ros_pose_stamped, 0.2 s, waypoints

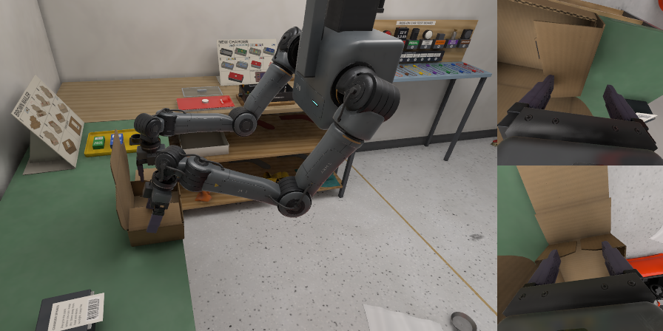R 591 -120 905, 0 0 -100, -100 2 0, 79. L 606 126 933, 35 0 -94, 0 100 0, 94. Base. Camera 547 899 1632, -24 -79 -56, -96 26 5
right_pose: {position: {x: 0.5914, y: -0.1199, z: 0.9050}, orientation: {x: 0.700, y: -0.714, z: -0.001, w: 0.000}}
right_gripper: {position: 0.0793}
left_pose: {position: {x: 0.6056, y: 0.1265, z: 0.9329}, orientation: {x: 0.000, y: 0.984, z: -0.001, w: 0.177}}
left_gripper: {position: 0.0940}
base: {forward: 0.0000, left: 0.0000, turn_left: 0.000}

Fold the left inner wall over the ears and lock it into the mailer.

right_pose: {position: {x: 0.5856, y: -0.1205, z: 0.8932}, orientation: {x: 0.702, y: -0.713, z: -0.001, w: 0.002}}
right_gripper: {position: 0.0804}
left_pose: {position: {x: 0.6051, y: 0.1284, z: 0.9077}, orientation: {x: 0.000, y: 0.980, z: 0.004, w: 0.198}}
base: {forward: 0.0000, left: -0.0002, turn_left: 0.000}
